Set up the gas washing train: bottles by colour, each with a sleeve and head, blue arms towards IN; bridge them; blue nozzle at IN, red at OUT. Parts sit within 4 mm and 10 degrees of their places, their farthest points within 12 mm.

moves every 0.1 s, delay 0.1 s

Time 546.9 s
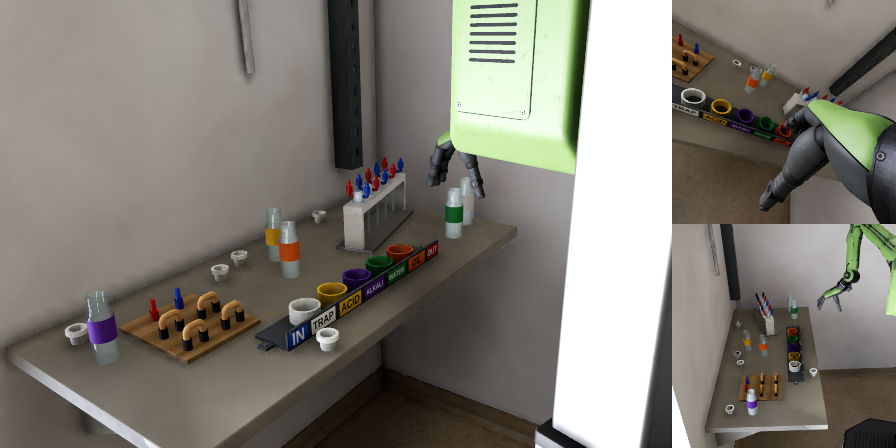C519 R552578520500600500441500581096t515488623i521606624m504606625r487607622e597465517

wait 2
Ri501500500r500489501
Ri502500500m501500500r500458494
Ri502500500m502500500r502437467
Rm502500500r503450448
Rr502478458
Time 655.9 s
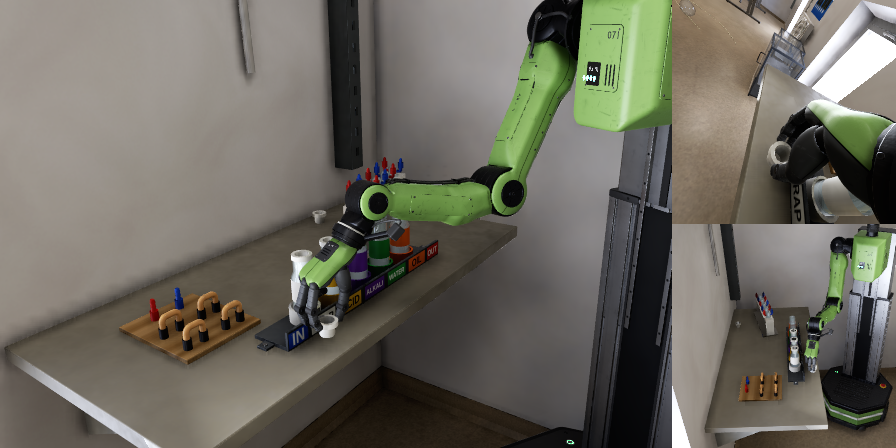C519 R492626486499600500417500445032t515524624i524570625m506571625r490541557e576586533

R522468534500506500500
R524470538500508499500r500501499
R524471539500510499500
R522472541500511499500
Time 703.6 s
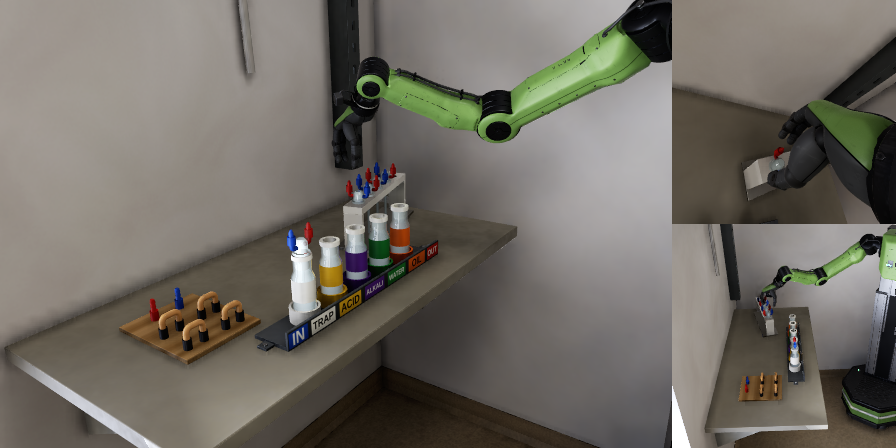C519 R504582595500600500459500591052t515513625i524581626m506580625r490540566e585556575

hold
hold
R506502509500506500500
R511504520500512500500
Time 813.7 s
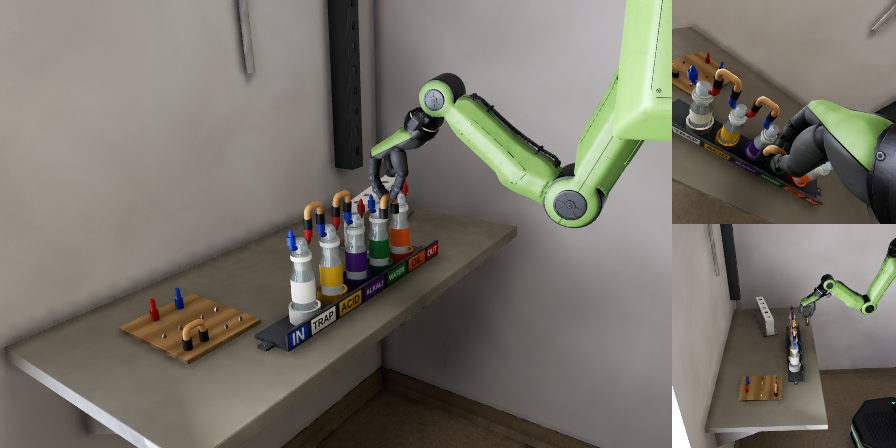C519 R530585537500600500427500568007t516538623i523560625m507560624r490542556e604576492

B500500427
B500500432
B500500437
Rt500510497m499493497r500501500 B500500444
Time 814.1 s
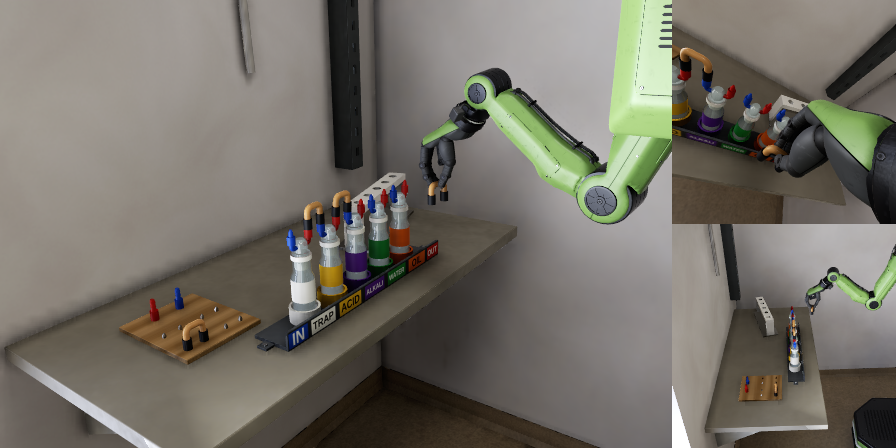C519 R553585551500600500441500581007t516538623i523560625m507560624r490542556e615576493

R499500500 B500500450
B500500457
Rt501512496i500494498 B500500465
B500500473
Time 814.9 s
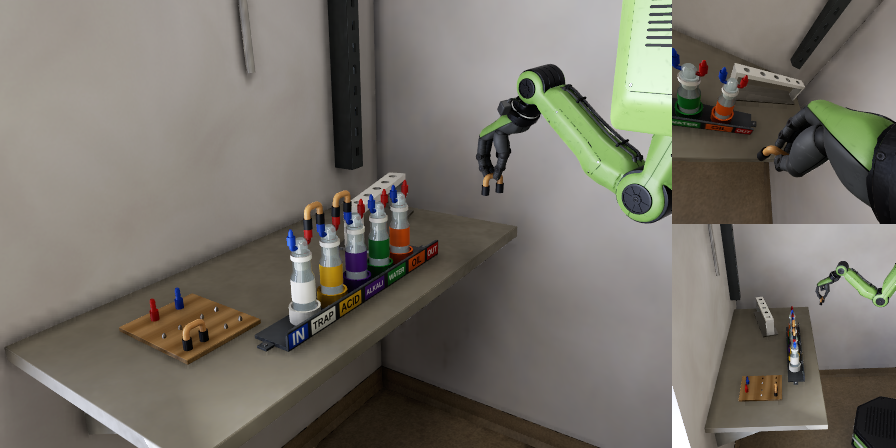C519 R581585562500600500459500591007t515537623i524560624m506559624r490543556e630576492

hold
R488498501500496500500 B500500500
R474496503500491500500
R459494506500486499500
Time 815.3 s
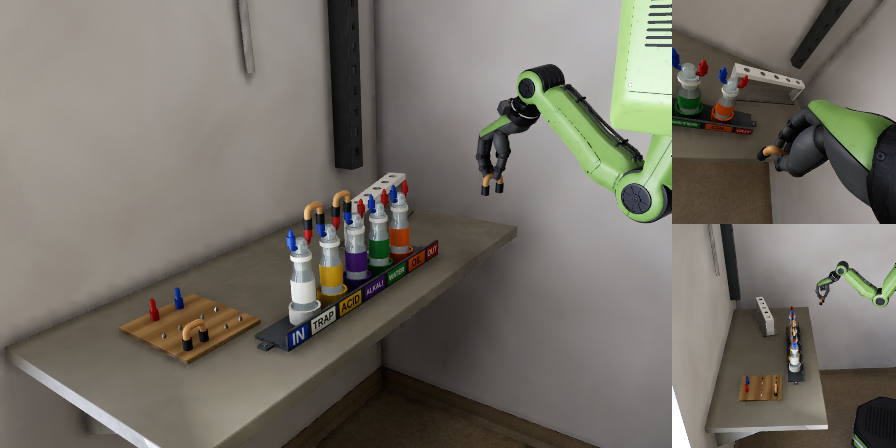C519 R578584562499600500456499590007t515537623i524560624m506559624r490543556e625575492

R449493507500484499500
R445492507500483500500
R445492506500484500500
R445492506500485501500
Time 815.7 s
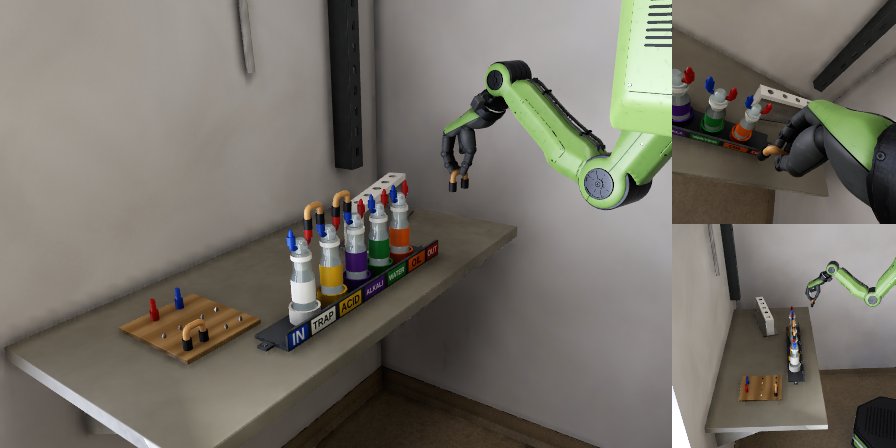C519 R557581564501600500437501577007t515537623i524560624m506559624r490543556e608568496

R445492506500487501500
R447492506500488501500
R451492506501490500500
R462494505501493501500
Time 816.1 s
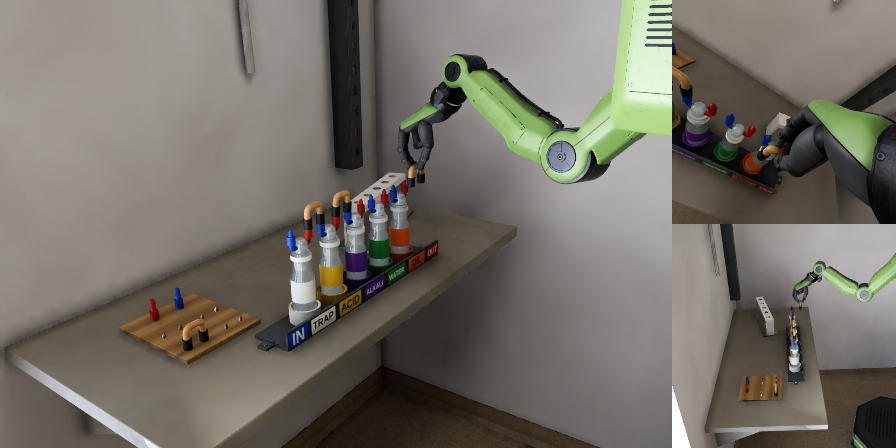C519 R538579566501600499425501566007t515537623i524560624m506559624r490543556e597559500

R474496503500496501500
R486498500
hold
R500500500
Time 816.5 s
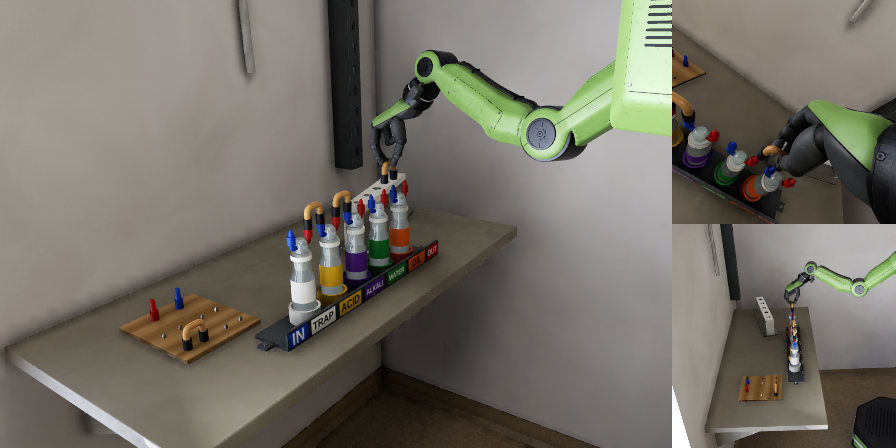C519 R525577567500600499420500560007t515537623i524560624m506559624r490543556e590552503

hold
R500501500t501515495i499493498m499493498
R500507500t502516494i498492497m499492497
R500513499499500499500t502517494
R501515499i498491497m500491496
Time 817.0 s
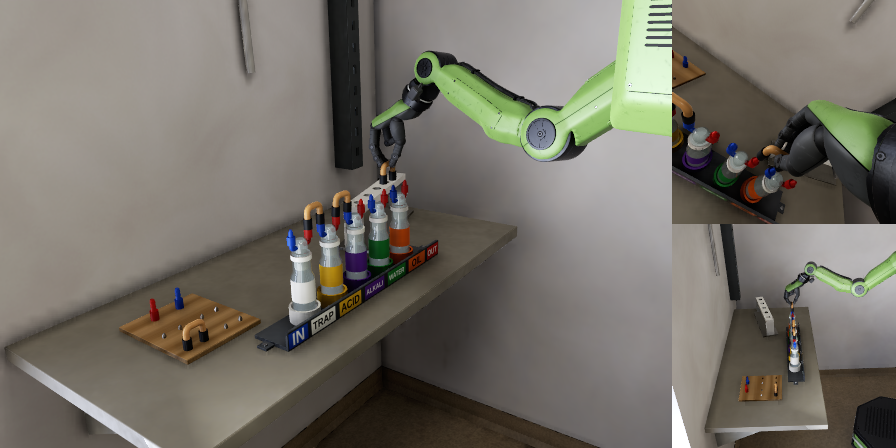C519 R525579567500600500420500560007t515538623i524560625m505559625r490543556e591552502

R500513500
R500512500
R500511500
R501510500
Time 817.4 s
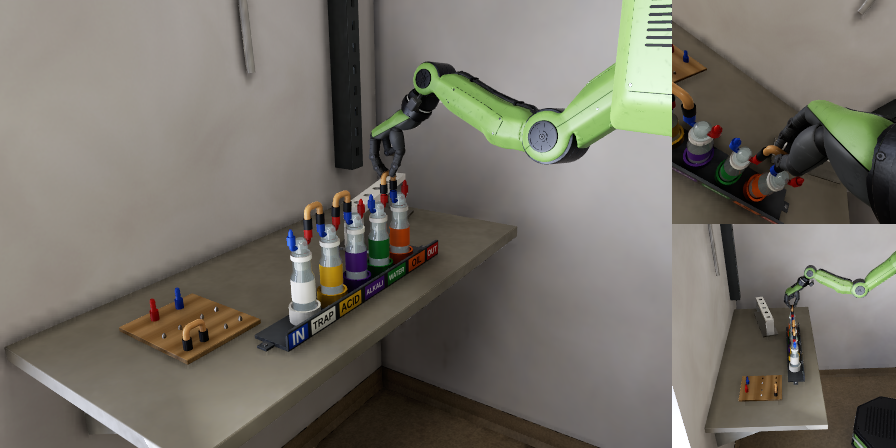C519 R525583567500600499420501560007t516538624i523560625m506559624r490543556e591553502

hold
hold
R500503500t500509497i500495498m500496498
R501501500t500501500i500500501m500499500
R500501500t500498500i500502500m500501500
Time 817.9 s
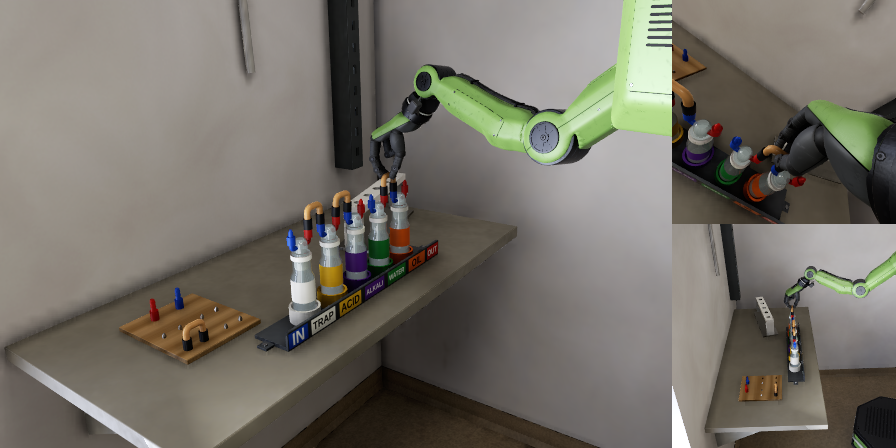C519 R525584567500600499420501560007t516538624i524560625m506559624r490543556e591553502

R500501500t500497500i499503500m500503500
hold
hold
R500489500t500497500i500499500r500499502
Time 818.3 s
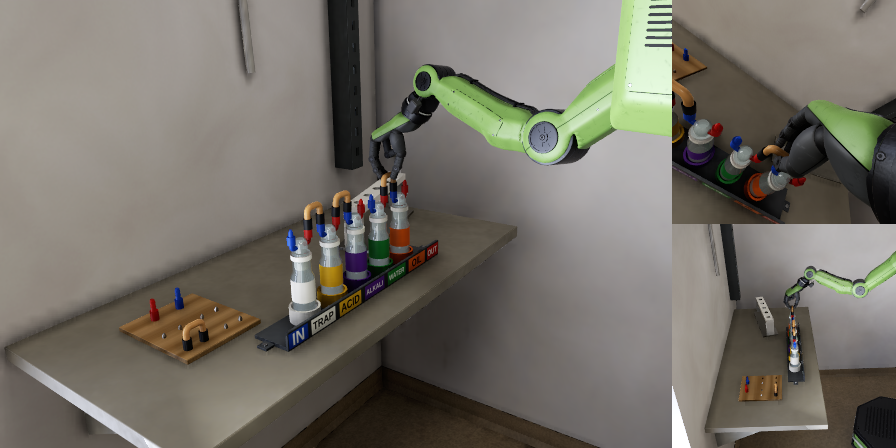C519 R525584567501600499420501560013t515535624i523563625m506562625r490543556e591553502

R502479499t500496500i501500500r500499505
R507477498501500501500m500501500r500499505
R515483495501502501500t500494501i500504501m500504501r500499506
R528494492500504500500m500504501r500499505
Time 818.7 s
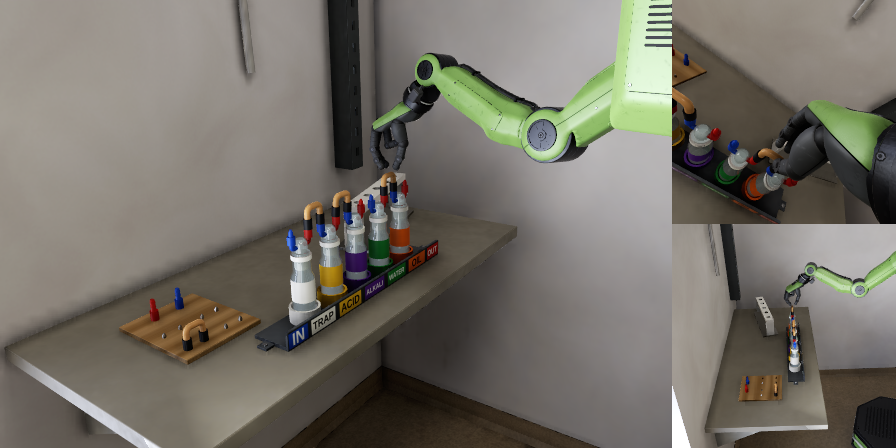C519 R526577567500600500420500560017t515531624i524563625m506563625r490542560e591553502

R540503490500506500500i500503500r500499504
R547509488500508500500
R550511487500510500500m500501500
R550512486499511500500
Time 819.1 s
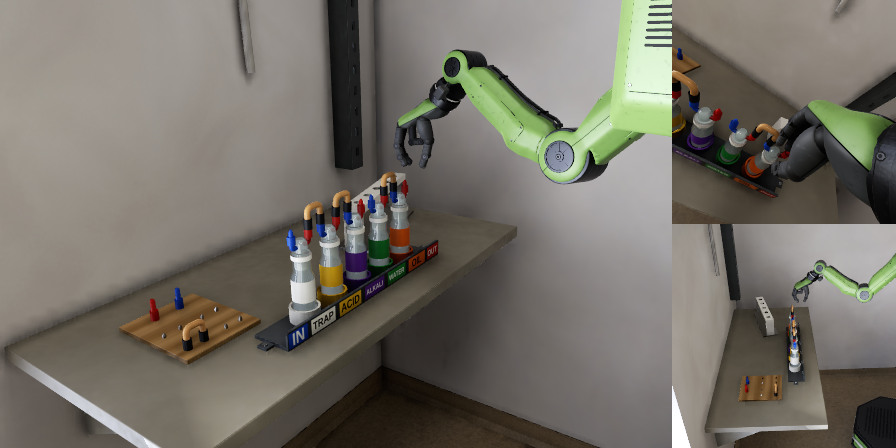C519 R541577563499600500425499567025t515527625i524567625m506567625r490540565e599562497

R550513487499512499500
R547512488499512499500
R543511489500512499500
R534508492500509500500
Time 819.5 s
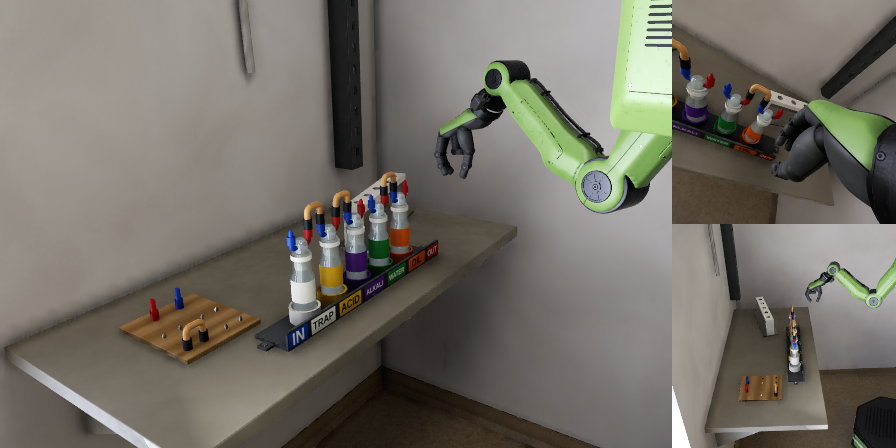C519 R564583558500600500439500579026t515526625i524567625m506567625r490540566e617574489

R524506494500507500500
R512503497
hold
R500500501
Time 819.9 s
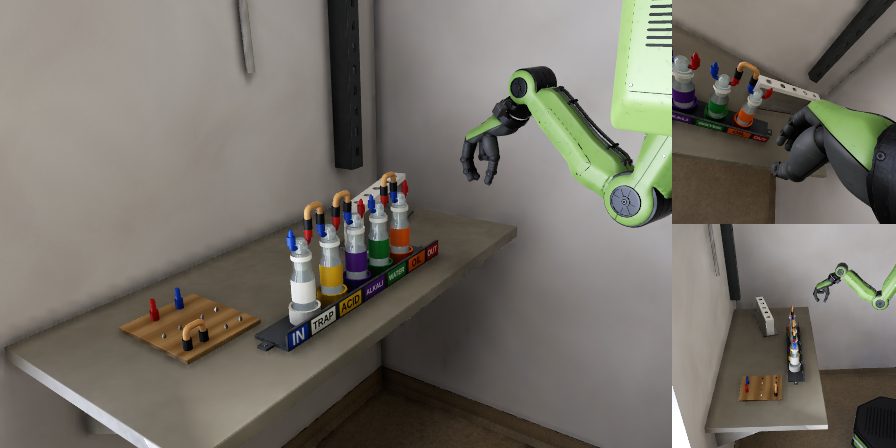C519 R573585556499600500446499584026t515526625i524567625m506567625r490540566e623577487

hold
hold
hold
B500500502
B500500506
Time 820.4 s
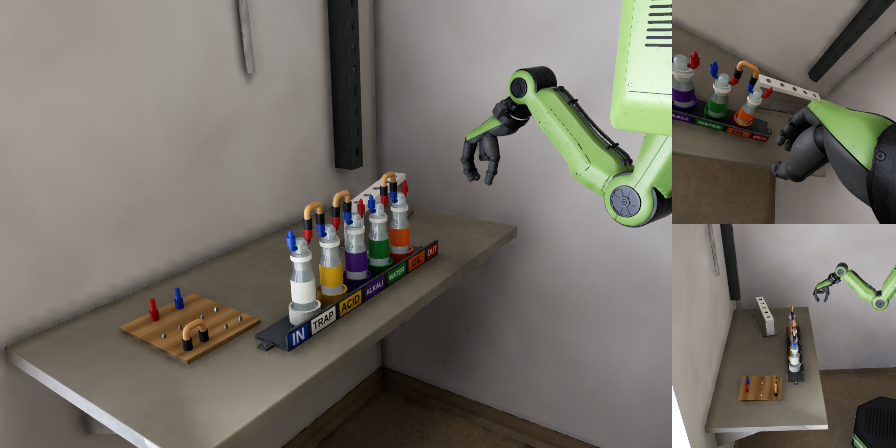C519 R573585556500600500446500584026t515526625i524567625m506567625r490540566e623576487

B500500514
B500500522
B500500530
R499500500 B500500537
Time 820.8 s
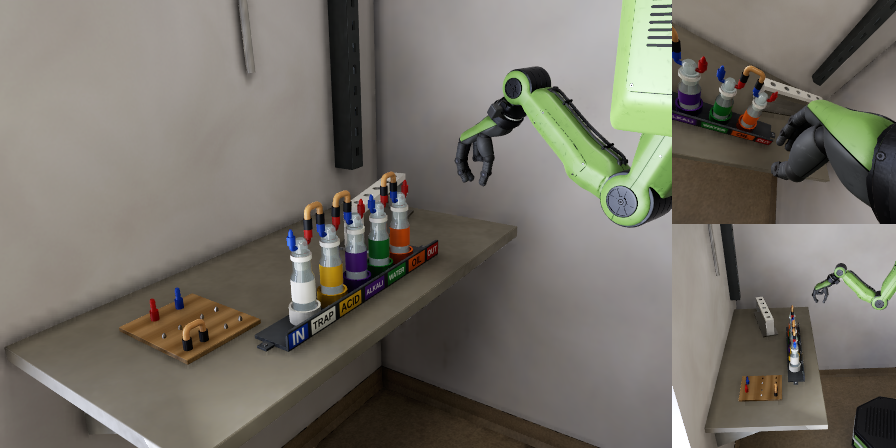C519 R567585554500600500442500582026t515526625i524567625m506567625r490540566e619576488

B500500544
B500500551
B500500557
R499500499 B500500562
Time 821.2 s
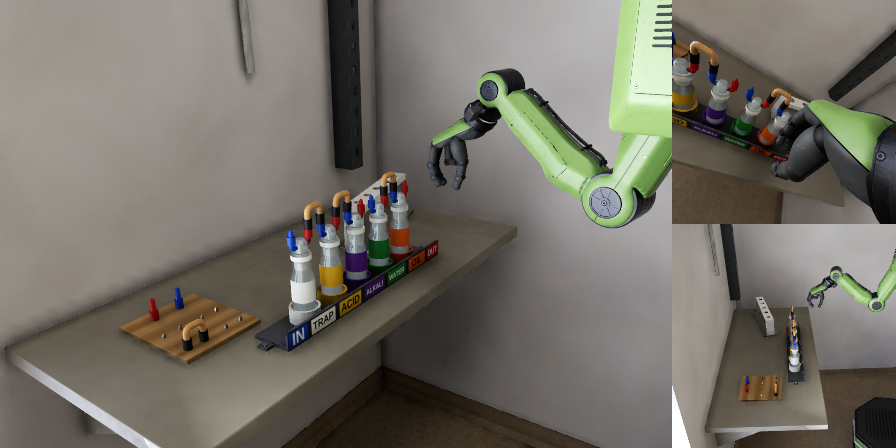C519 R549585546500600500432500573026t515526625i524567625m506567625r490540566e609576488

B500500567
B500500571
B500500576
B500500579
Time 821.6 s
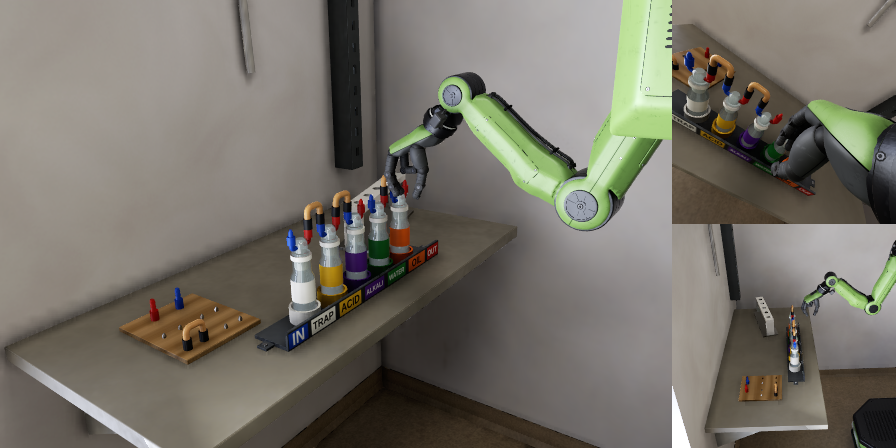C519 R529585533500600500420500560026t515526625i524567625m506567625r490540566e599576486

B500500582
B500500584
B500500586
B500500588
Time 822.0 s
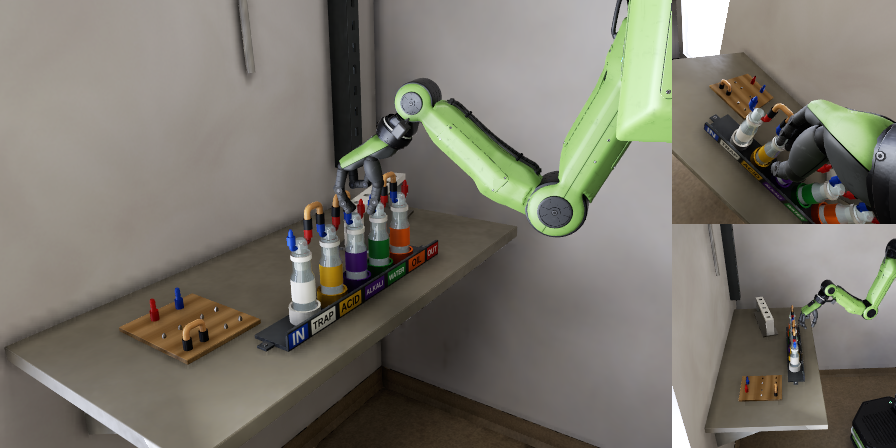C519 R505585509500600500408500540026t515526625i524567625m506567625r490540566e585576480

B500500588
B500500587
B500500585
B500500583
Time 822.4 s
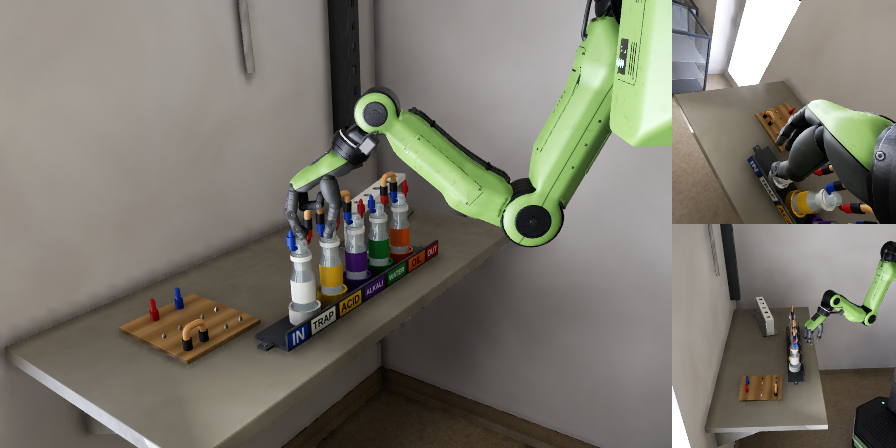C519 R484585475500600500401500512026t515526625i524567625m506567625r490540566e568576468

B500500581
B500500578
B500500574
B500500570
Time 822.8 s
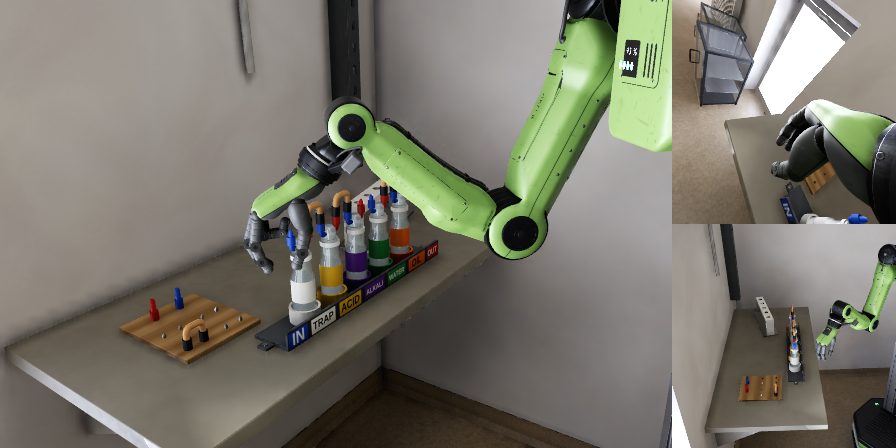C519 R476585443500600500401500489026t515526625i524567625m506567625r490540566e558576456

B500500565
B500500559
R500500500 B500500553
B500500546
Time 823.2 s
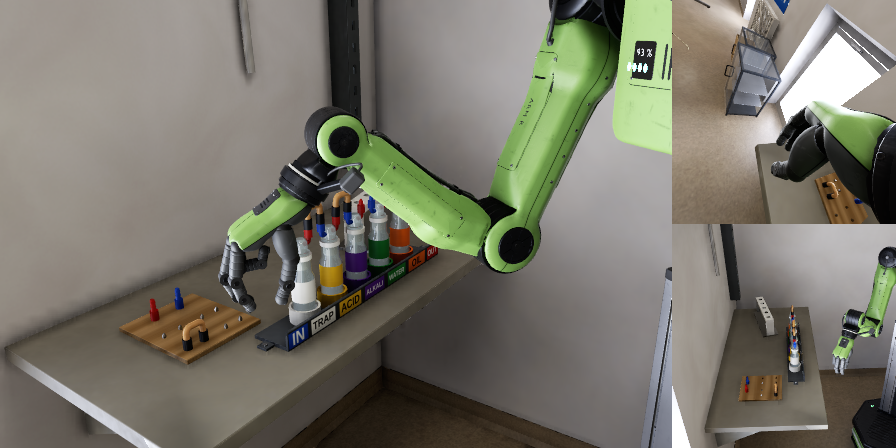C519 R474585419500600500404500472026t515526625i524567625m506567625r490540566e554576448

B500500540
B500500533
R500500501 B500500525
B500500517
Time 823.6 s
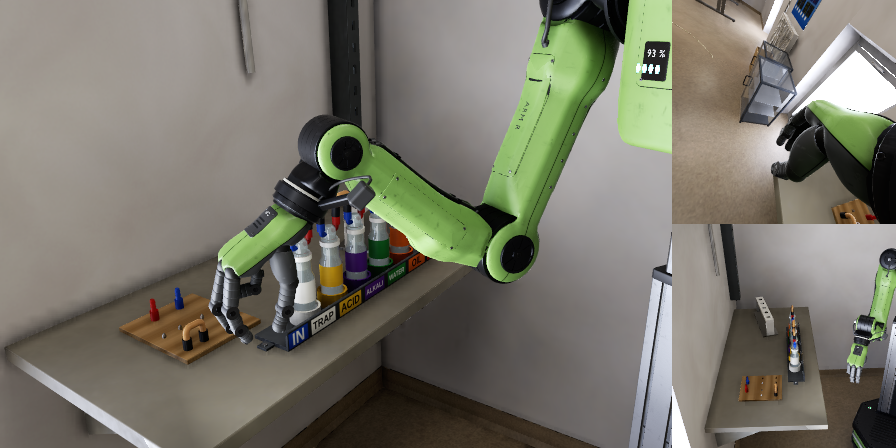C519 R475585402500600500408500461026t515526625i524567625m506567625r490540566e551576440

B500500510
hold
hold
hold
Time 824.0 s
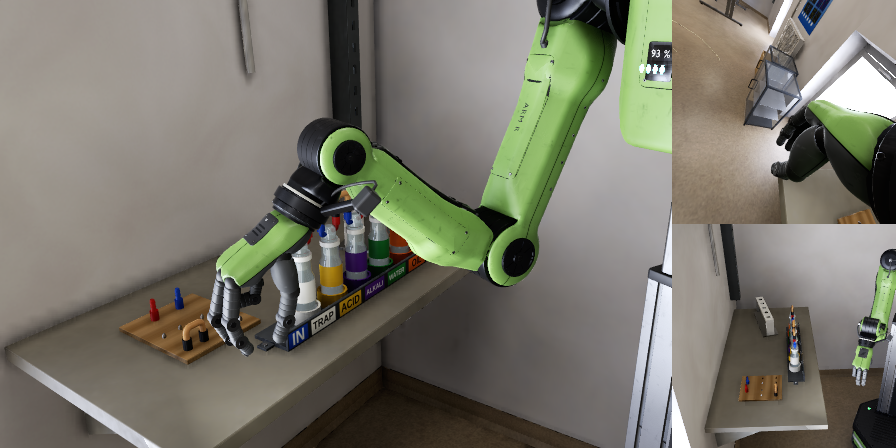C519 R476585398500600500409500458026t515526625i524567625m506567625r490540566e551576438

R496504510500504500500
R490508521500509500500
R485512531500514500500
R483514538500517500500
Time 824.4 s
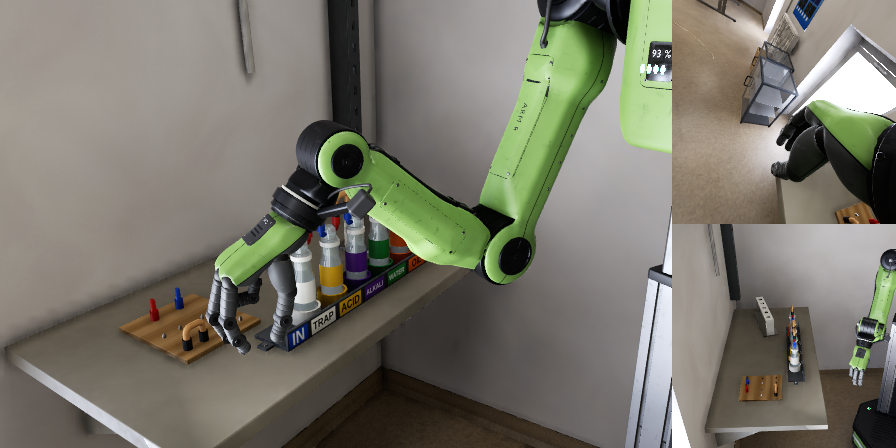C519 R474586402500600500407500464026t515526625i524567625m506567625r490540566e550577442

R482515541500518500500
R481515542500518500500
R480515543500518500500
R479516544500518500500
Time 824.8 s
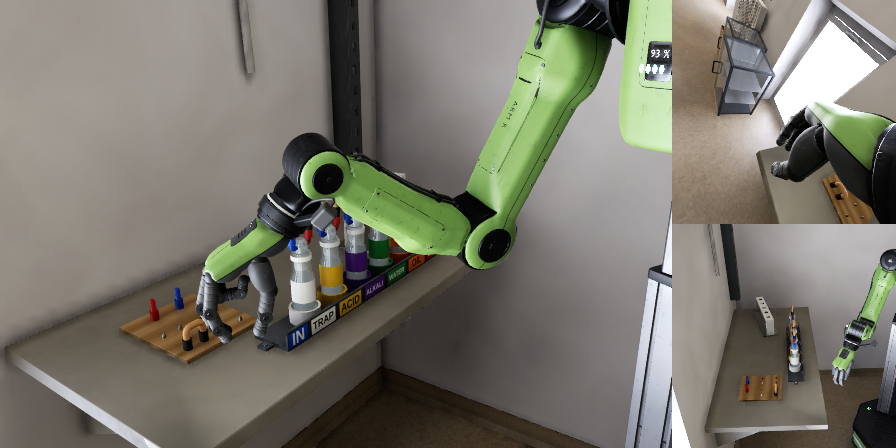C519 R465593420500600500400500492026t515526625i524567625m506567625r490540566e546575458

R479517545500518500500
R479517546500518500500
R479516547500518500500
R479516546500518500500
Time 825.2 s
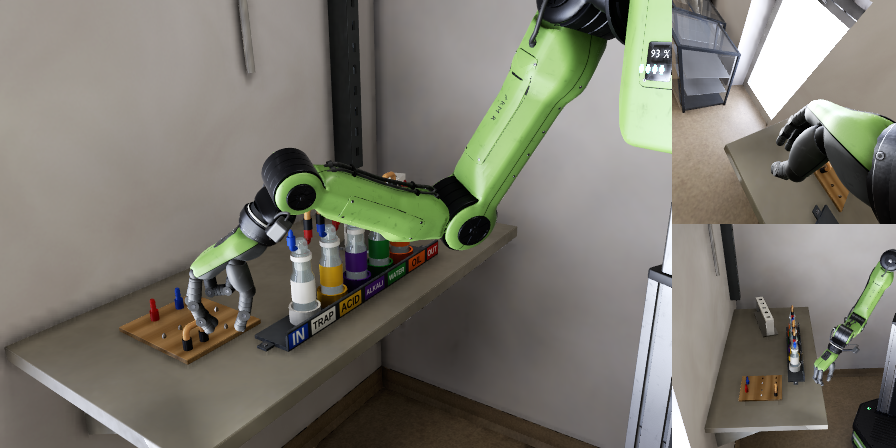C519 R457600436500600500401500515026t515526625i524567625m506567625r490540566e543573467

R479516547500517500500
R479516547500516500500
R479516547500515500500
R480516547500515500500
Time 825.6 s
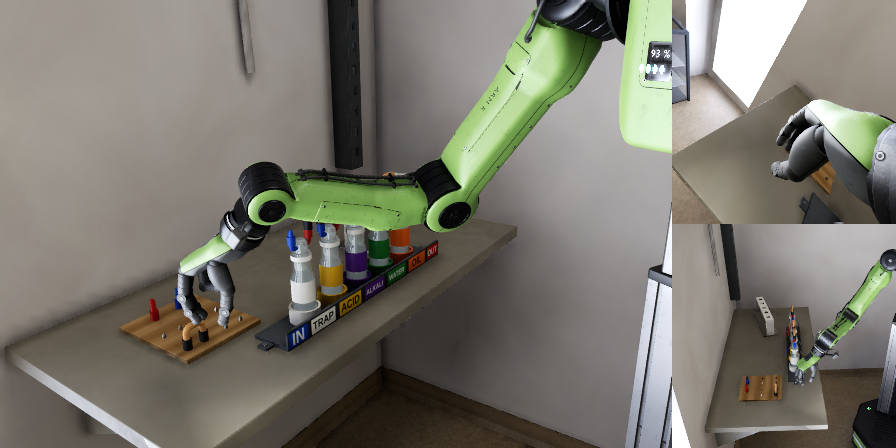C519 R446608457501600500409501542026t515526625i524567625m506567625r490540566e536567475

R480515547500513501500
R480516546500512501500
R481515544500509500500
R483513540501507500500
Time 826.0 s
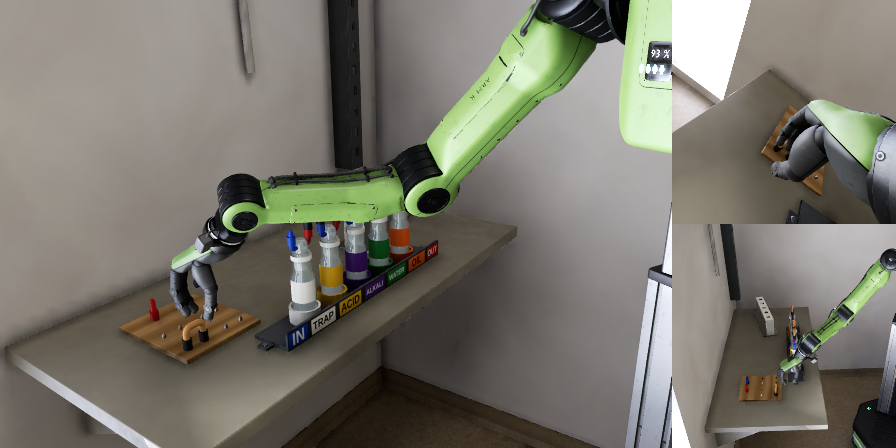C519 R438614473500600500418500557026t515526625i524567625m506567625r490540566e531562477

R487510532501504500500
R491507522500503500500
R496502512
hold
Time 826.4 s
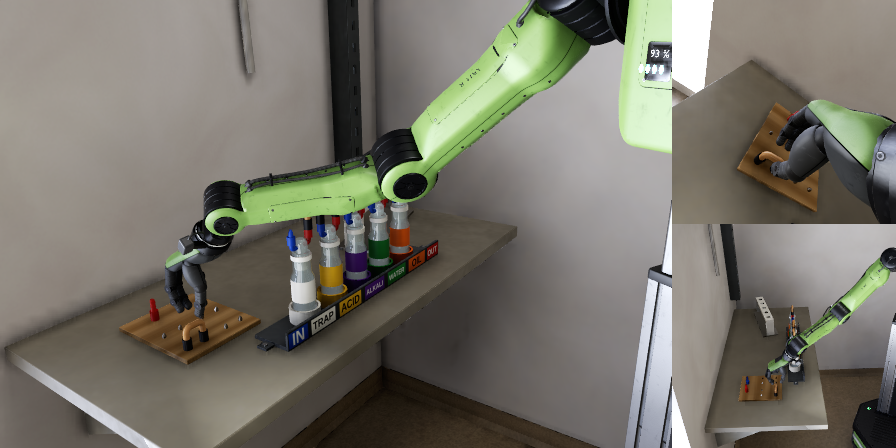C519 R431619487501600500422501563026t515526625i524567625m506567625r490540566e523556476

hold
hold
hold
hold
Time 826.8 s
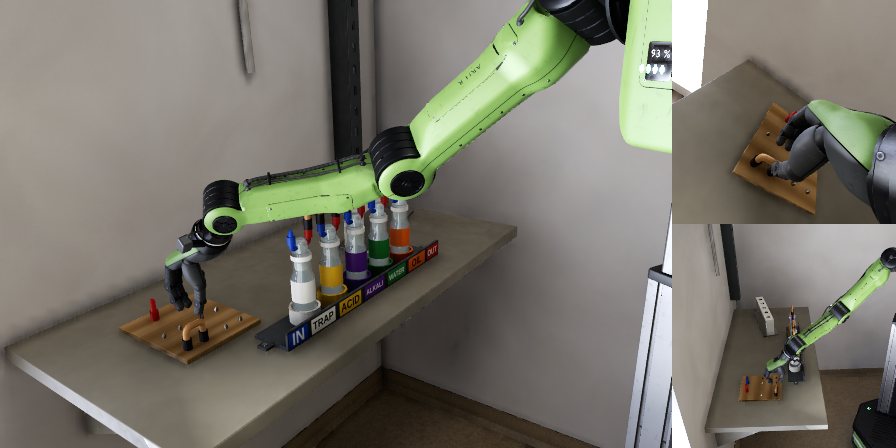C519 R431619488500600500423500563026t515526625i524567625m506567625r490540566e523556476

R500511500500497501500t500504499m500499499
R500521500500494501500t500508498i500498500m500497499r500500499
R501522500500494500500t500503500i499500500m500499500r500500501
R500515500500496500500t500504499i500498500m500498500r500500499
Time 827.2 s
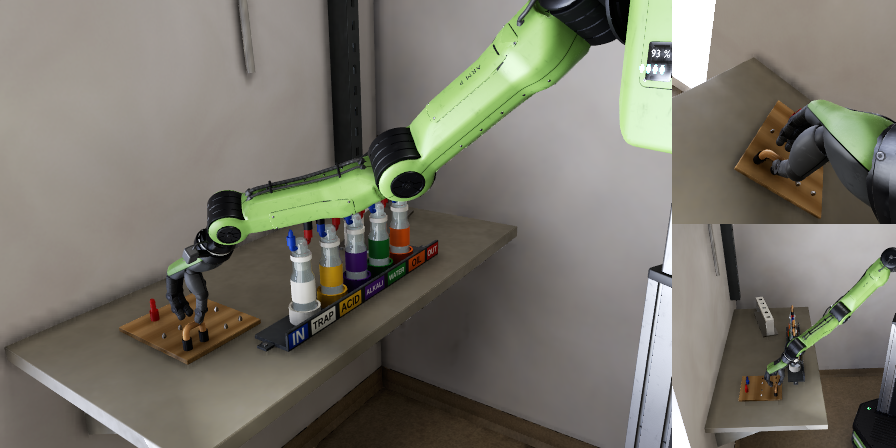C519 R431625488500600500419500559019t515531624i524566625m506566625r490540565e523556475

R500508500t501507498i500496499m500496499r500500497
Rt500497500i501499500m500499500r500500501
R500500500r500500502
Rt499498502i500498501m500498501
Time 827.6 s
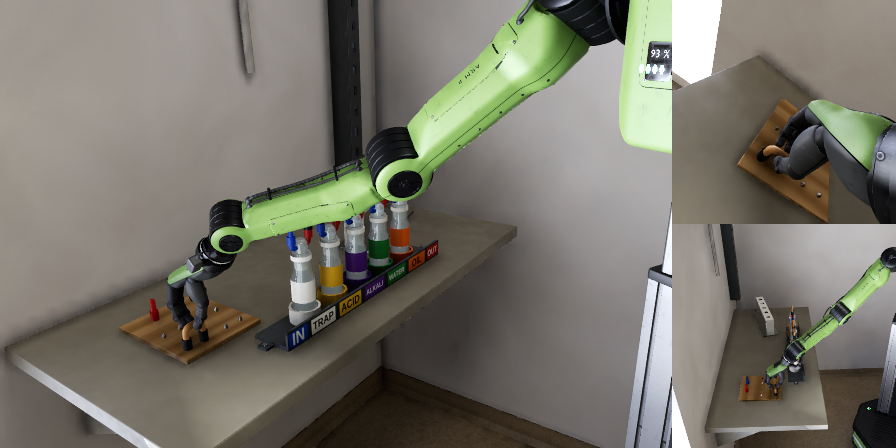C519 R431627488500600500418500557018t515531623i524564625m506564625r490540566e522555473

Ri500496501m500496501
Rt500504500i500495500m500496500
Rt500505500i500494500m500495500
Rt500505500i500494500m500495500
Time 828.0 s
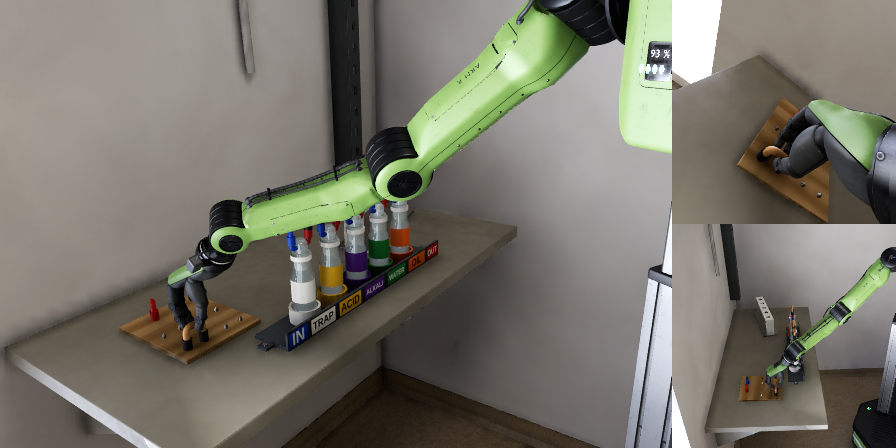C519 R431628488500600500418500557012t515533624i524560626m506560625r490540566e521555473

Rt500499500m500495500
Rt500505498i499497498m500498498
Rt501512495i498495497m500497497r500500497
Rt502520493i498494497m500495497
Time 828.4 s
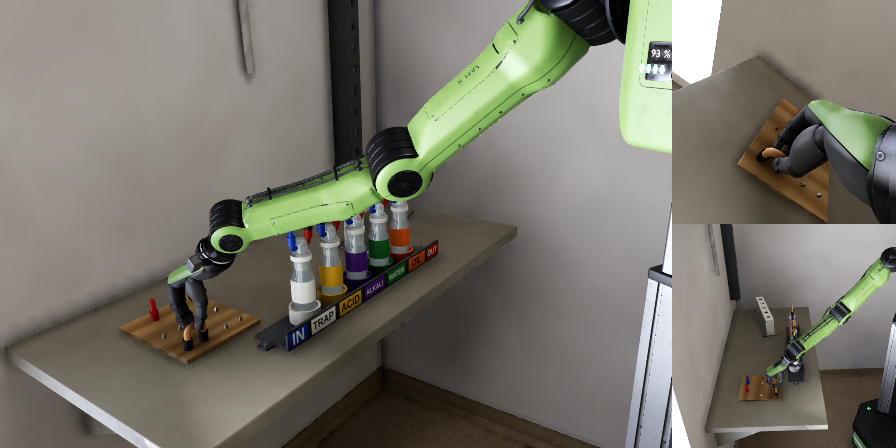C519 R431628488500600500418500557008t515534624i524557625m506558625r490540566e521555473

Ri498492497m500493497r500500497
Rt502516495r500500497
Rr500500497
Rr500500497
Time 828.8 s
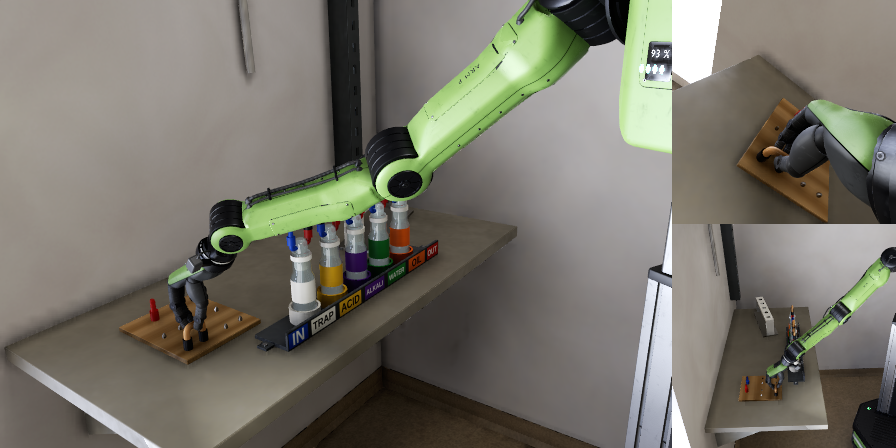C519 R431628488500600500418500557007t515536624i523558625m507558625r490541562e521555473

Rr500500497
hold
R500498500r500501497
R500489499500503500500
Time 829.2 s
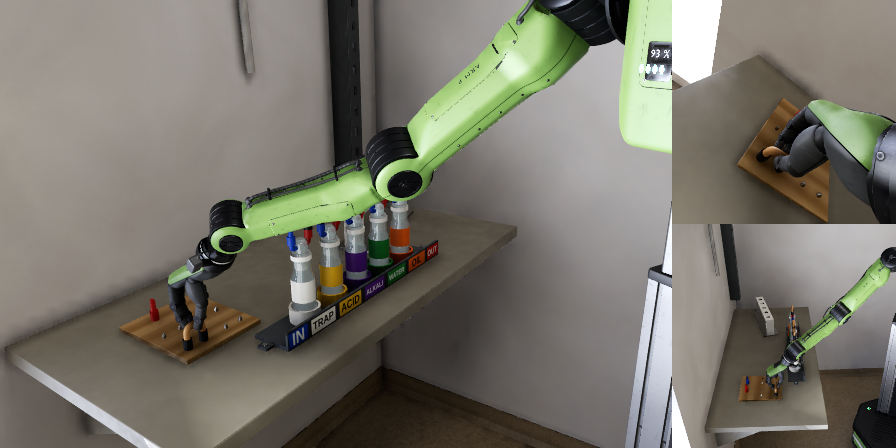C519 R431627488500600500418500557007t515536624i523558625m507558625r490541558e522555473

R502478497500505500500
R505471489500505500500r500501499
R510469479
R516470467500499500500
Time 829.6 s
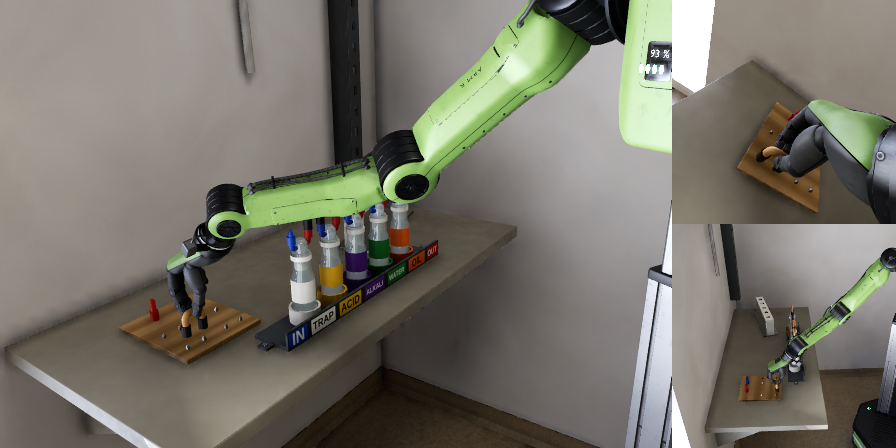C519 R432618485500600500422500562007t515536624i523558625m507558625r490542556e524557476

R519473459500495500500
R520475455500491500500
R520476454500489499500
R520476453500488499500
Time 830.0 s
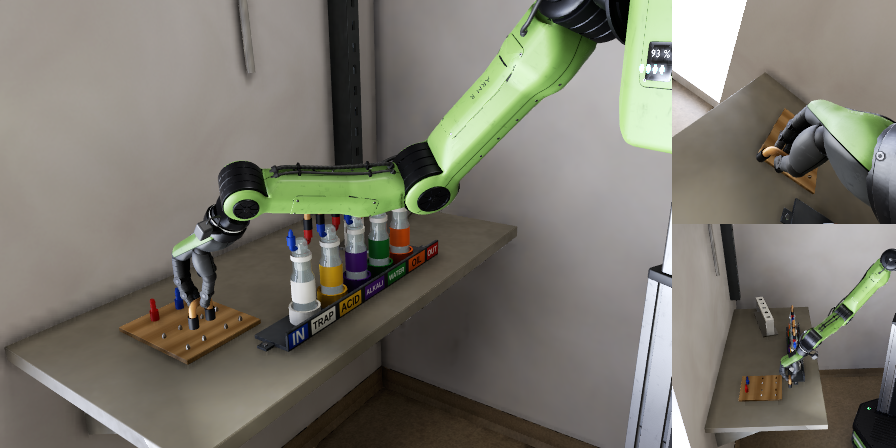C519 R442605467499600500415499553007t515536624i523558625m507558625r490542556e533564478

R520476453500486499500
R520476453500485500500
R520476453500484500500
R520476453500483500500
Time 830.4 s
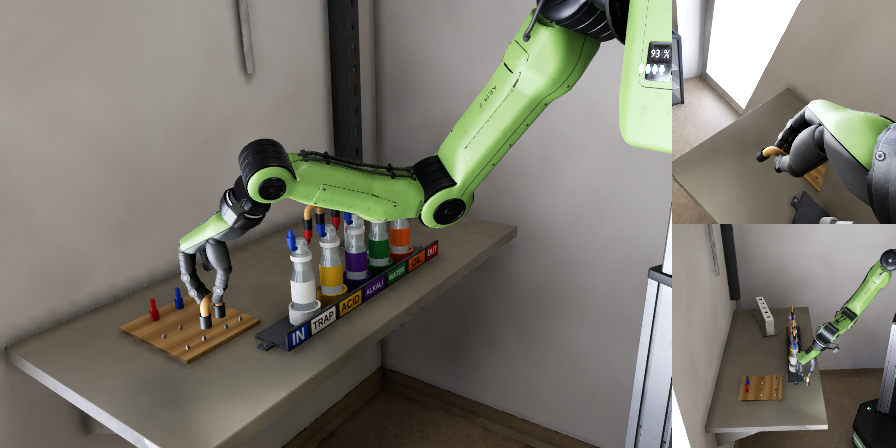C519 R451595448499600500406499534007t515536624i523558625m507558625r490542556e538568473

R521476453500483499500
R520476454500482499500
R520476454500482500500
R519477457500482500500
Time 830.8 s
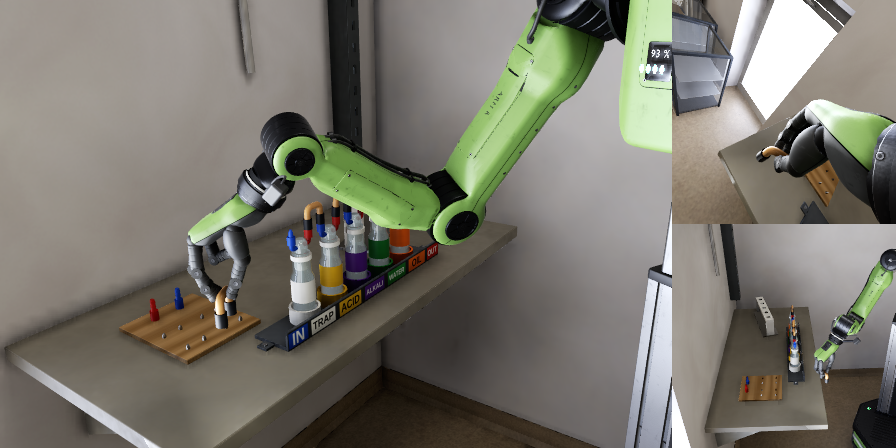C519 R460585430500600500400500509007t515536624i523558625m507558625r490542556e540572463

R518479460500483500500
R514484469500487500500
R510489478500491500500
R505494488500495499500
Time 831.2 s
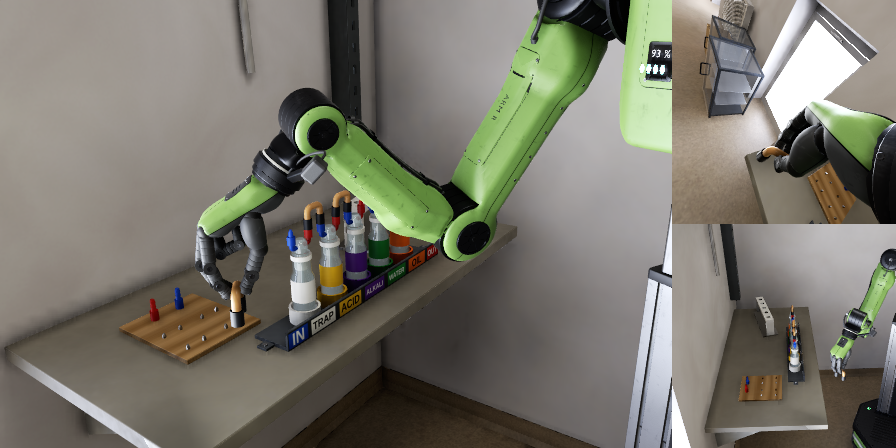C519 R466578418499600500400499490007t515536624i523558625m507558625r490542556e540573454

hold
hold
hold
hold
B500500496
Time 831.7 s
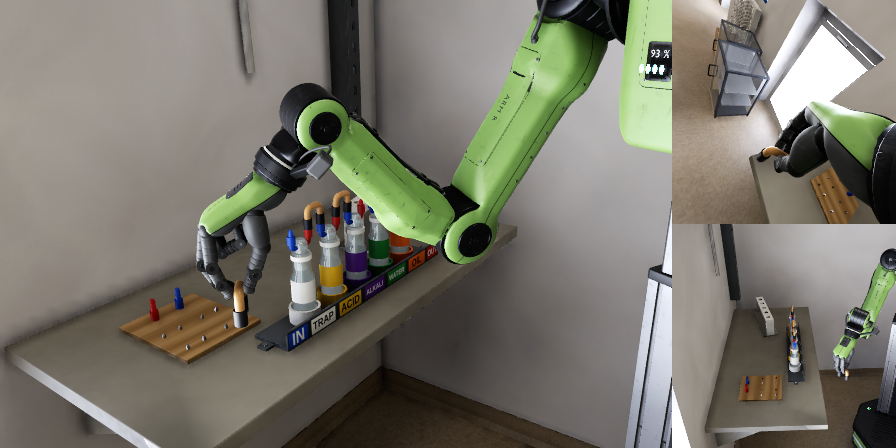C519 R467577416500600500401500487007t515536624i523558625m507558625r490542556e540573451

B500500488
Ri499492497m499492496r500501500 B500500477
R500500501 B500500467
B500500459
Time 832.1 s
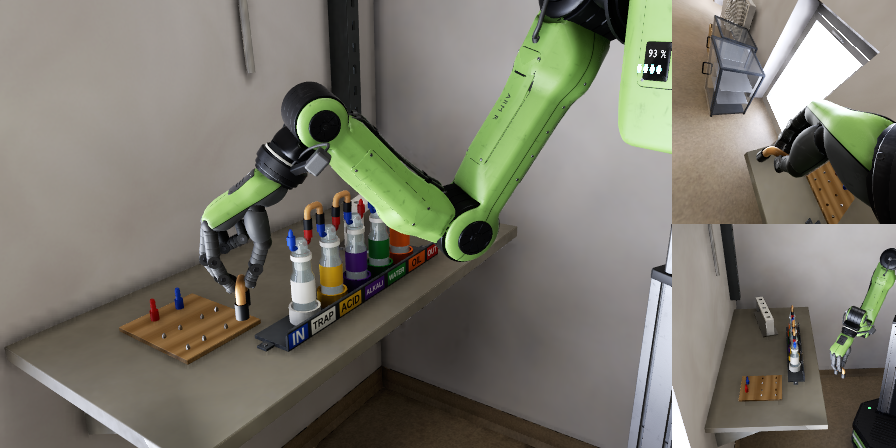C519 R467577422500600500400500492007t515536624i524558625m507558625r490543556e541573453

R501500501 B500500451
R501500501 B500500444
B500500436
B500500431
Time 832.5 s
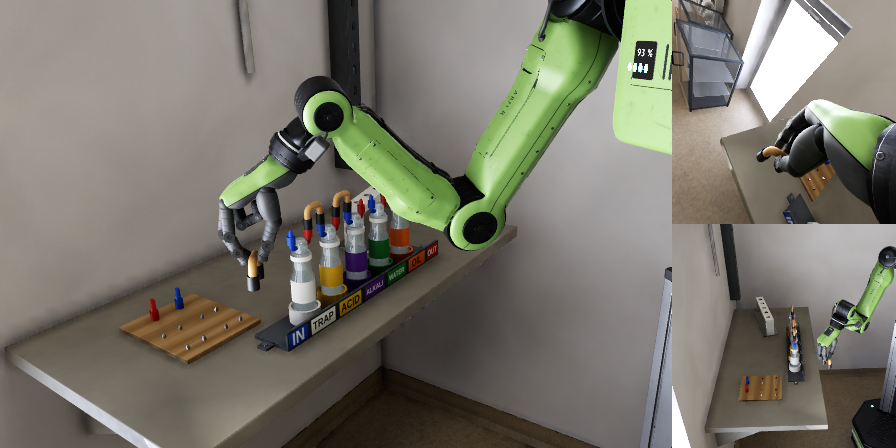C519 R469577445500600501400500507007t515536624i524558625m506558625r490543556e546573464

B500500426
B500500422
R500500500500501501500 B500500418
B500500416
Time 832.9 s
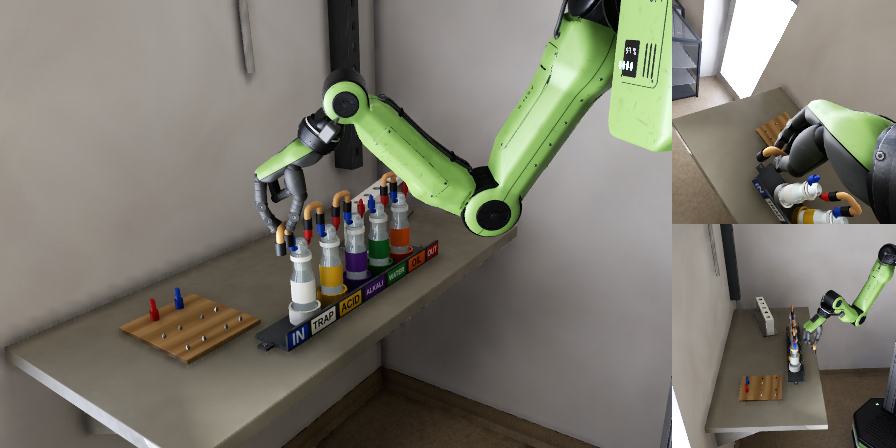C519 R478577476500600500404500529007t515536624i524558625m506558625r490543556e557573477

R501499501500500500500 B500500415
B500500416
B500500417
B500500419
